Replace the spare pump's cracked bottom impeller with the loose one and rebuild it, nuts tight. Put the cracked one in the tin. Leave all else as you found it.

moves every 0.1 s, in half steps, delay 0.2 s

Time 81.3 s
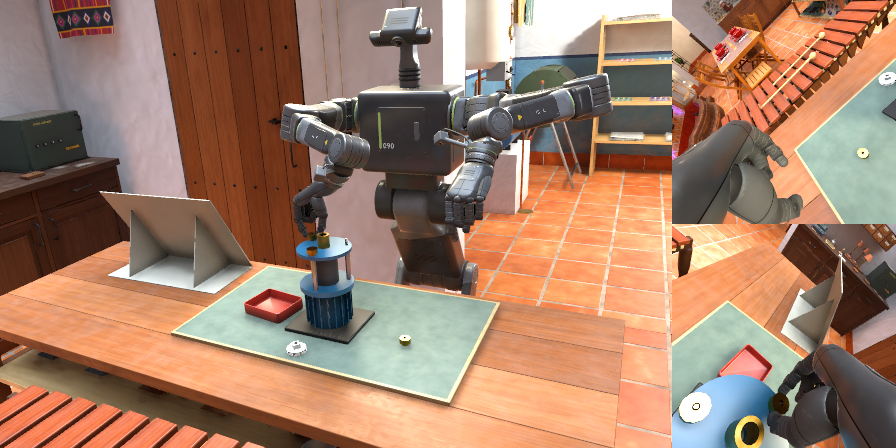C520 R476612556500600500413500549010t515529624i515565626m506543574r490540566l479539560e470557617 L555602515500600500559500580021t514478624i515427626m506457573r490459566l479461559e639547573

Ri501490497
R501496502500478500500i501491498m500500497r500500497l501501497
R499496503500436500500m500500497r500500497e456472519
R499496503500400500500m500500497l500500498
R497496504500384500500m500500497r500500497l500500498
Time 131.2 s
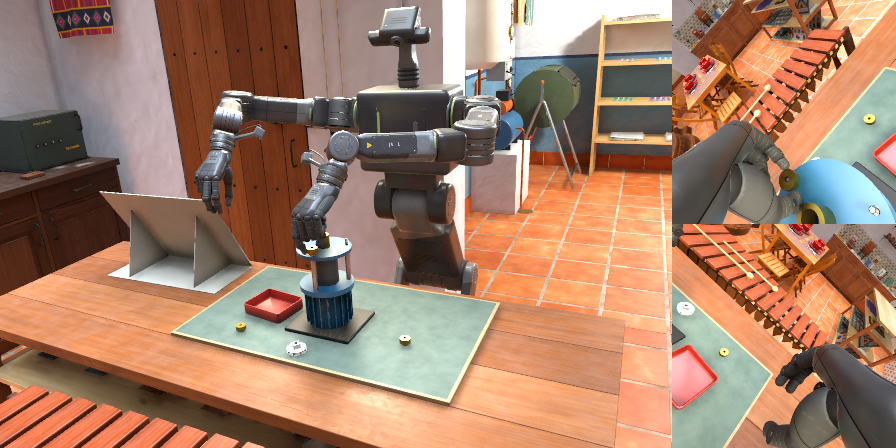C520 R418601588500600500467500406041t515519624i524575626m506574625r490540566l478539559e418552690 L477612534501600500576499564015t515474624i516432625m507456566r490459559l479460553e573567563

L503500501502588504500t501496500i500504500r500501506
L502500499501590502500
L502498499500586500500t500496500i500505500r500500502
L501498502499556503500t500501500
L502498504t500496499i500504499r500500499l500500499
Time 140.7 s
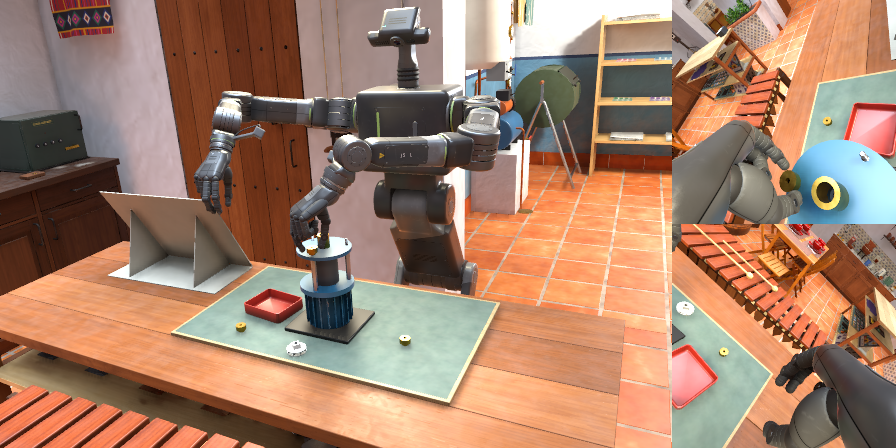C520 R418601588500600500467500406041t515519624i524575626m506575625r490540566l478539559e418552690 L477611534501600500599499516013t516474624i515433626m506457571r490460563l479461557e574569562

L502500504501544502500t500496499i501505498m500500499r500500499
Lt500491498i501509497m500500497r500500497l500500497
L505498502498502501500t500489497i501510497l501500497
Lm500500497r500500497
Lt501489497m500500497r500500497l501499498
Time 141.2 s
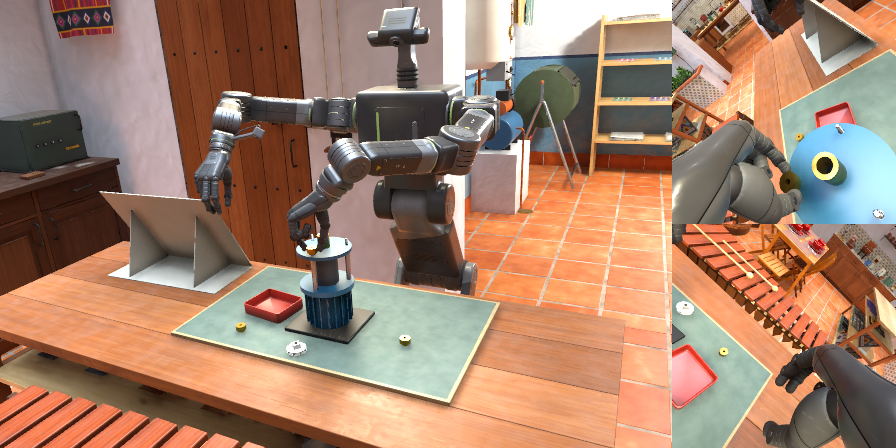C520 R418602588500600500467500406041t515519624i524575626m506575625r490540566l478539559e418552690 L477612534500600501596500474010t515472624i516438625m506456572r490459564l479461558e564571566

L503498501500498500500i502510497m500500497l500500498
L503496501499472498500m500500497r500500497l500500498
L503496501500440500500m500500497r500500497l500500498e555494480
L504498500500418500500
L505498502501414502500m500500497r500499497l500499498
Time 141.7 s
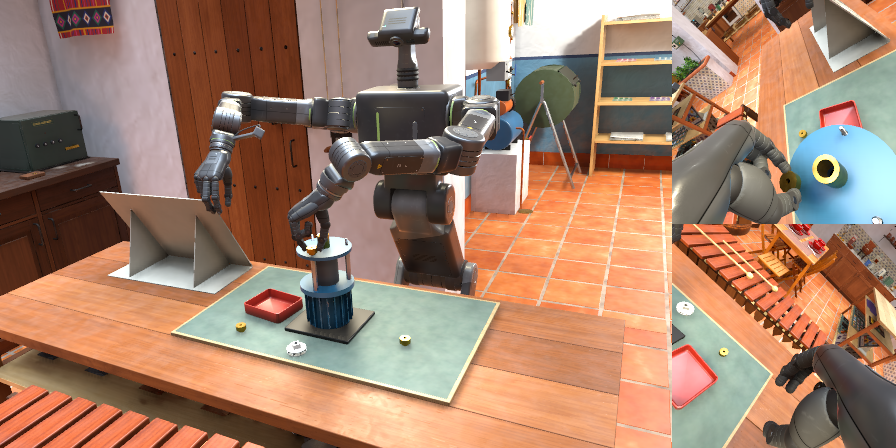C520 R418601588500600500467500406041t515519624i524575626m506574625r490540566l478539559e418552690 L477612534501600500599499486010t515472624i516439625m506456568r490460560l479460555e566571565

L504498503500414500500
L504498503500410500500m500500497l500499498e500482500
L504498503500406500500t503491498i501510497m500499498r499499499
L504498503500402500500
L504498503499394498500
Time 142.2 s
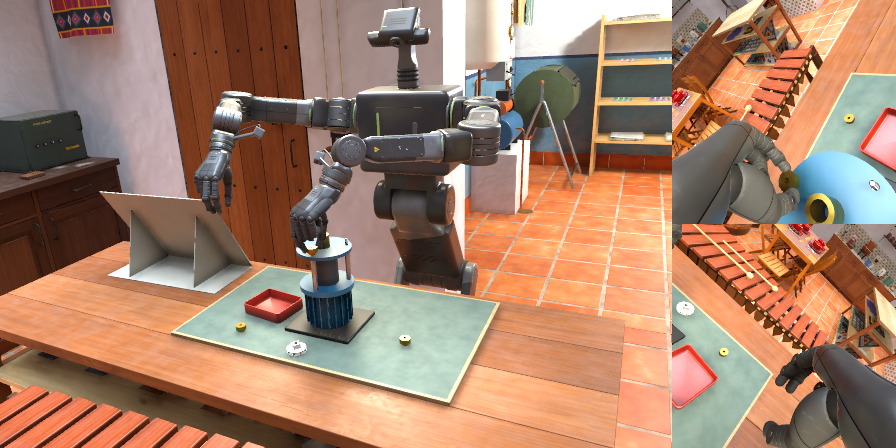C520 R418601588500600500467500406041t515519624i524575626m506575625r490540566l478539559e418552690 L477612534500600500581500559009t514471624i516438625m506456564r491459557l479459552e575567562

Re501498497 L502498504499386498500t503491498r500499499l500499500e410482534
L502498504499382498500
L502496504499388498500t502493499i500508498
L503498505499426498500t501498499i500503499l500501500
L503498505500476500500t500500499i500499500r500501500
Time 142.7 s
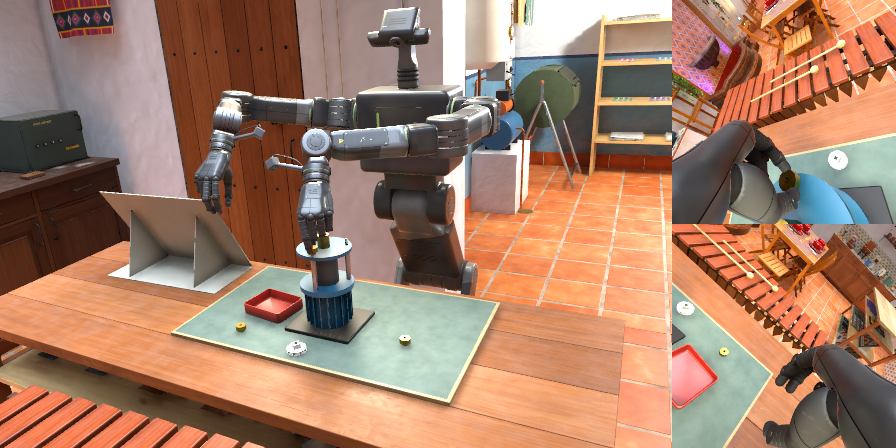C520 R418601588500600500467500406041t515519624i524575626m506575625r490540566l478539559e418552690 L477612533499600500499500600010t515471624i516437625m506455563r490457556l478458551e559563568

L506498504502540499500t500502500i501499500
Re500500500 L506496504502588499500t500503500i501499500e581494456
L507494501502612499500i501499500
L504494503500616500500t500502500
L502496504500612500500e574514474
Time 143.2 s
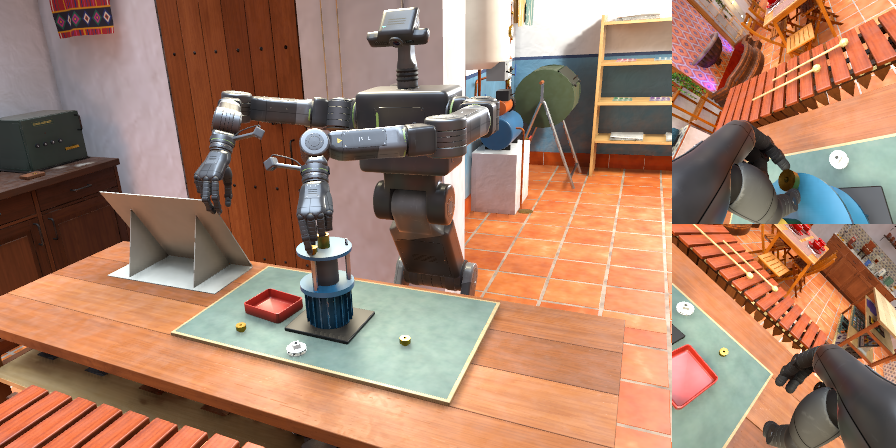C520 R418601588500600500467500406041t515519624i524575626m506575625r490540566l478539559e418552690 L477612534500600500516500599013t514473624i516434626m506455563r490458556l478459551e559563568

L501496502501602502500i499499500m500501503r500501502l501500501e550508484
L502496499501594502500m500501504r500500503l501501502
L502496499501590502500
L504502500501588502500t501500501i500502500m500501509r500501508l501502508
L503500501501588502500t501497501i500505500
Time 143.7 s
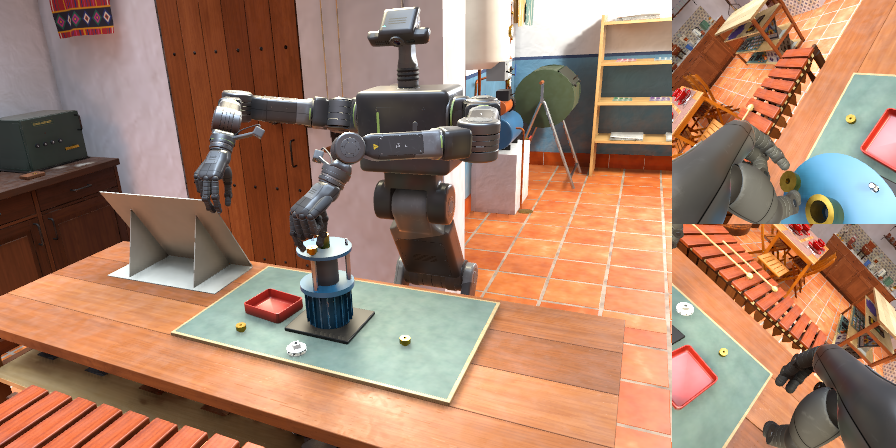C520 R418601588500600500467500406041t515519624i524575626m506575625r490540566l478539559e418551690 L477611534501600500585500553015t514474624i516433625m506456565r490459558l478459552e575565562

L504500498500588500500
L503500501500576500500t500495500i500505500
L502500504501546502500t500499499i500502499
Lt499494498i500506498m500500499r500500499l500499499
L504498500498504501500t500489497i501509497m500500497r500500497l500500497
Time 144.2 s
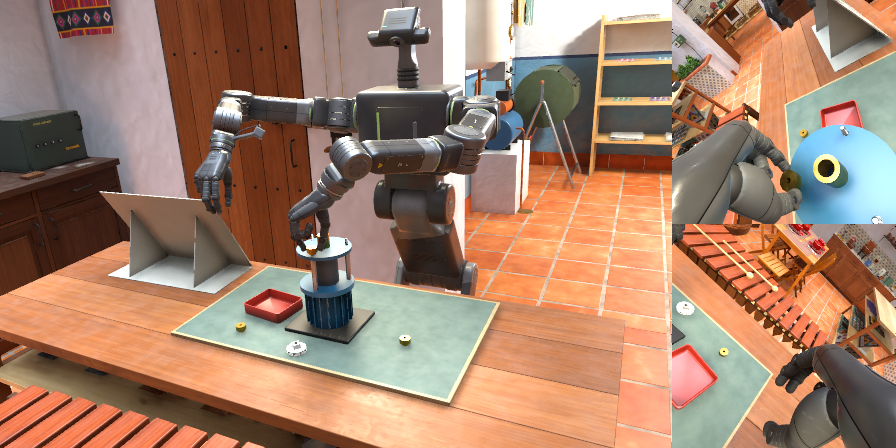C520 R418601588500600500467500406041t515519624i524575626m506575625r490540566l478539559e418552690 L477612534500600500597500477011t516473625i515436626m506457574r490460566l479461560e567571565

L504498500497490499500i501508498l501500497
L504498500500460500500t500494499i501504499m500500497r500500497l501500497e539498485
L504498500500430500500t499495499m500500497r500500497l501500497
L504498500500416500500m500500497
L503498501500414500500t500494499i500506499m500500497r500499498l500499498
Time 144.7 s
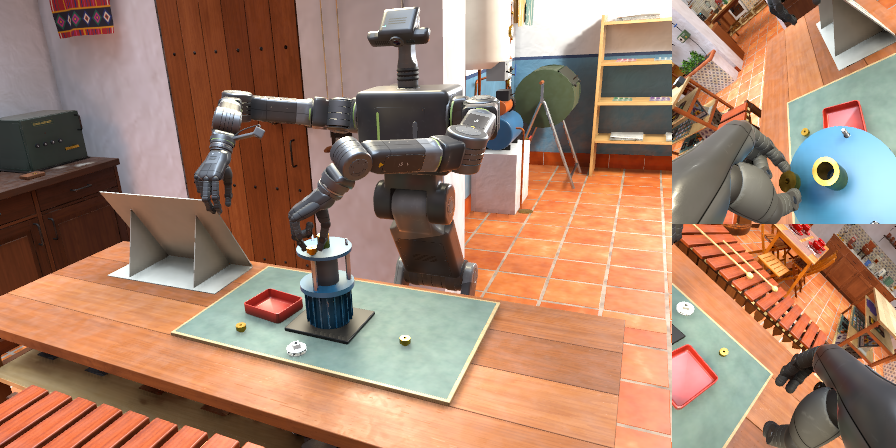C520 R418601588500600500467500406041t515519624i524575626m506575625r490540566l478539559e418551690 L477612534500600500600500492010t515472624i516437625m506457571r490460562l479461556e568571564

L503498501501412502500t502493498i501508498m500500497e512492496
L504498503501408502500t503492498i501509497m500500497r500499498l500499499
L502498504500404500500t503491498i501510497m500500497r500499498l500499498
L502496504500398500500t503491498i501511497r499499498
L502496504500390500500i501512497m500499498r499499498l500499498
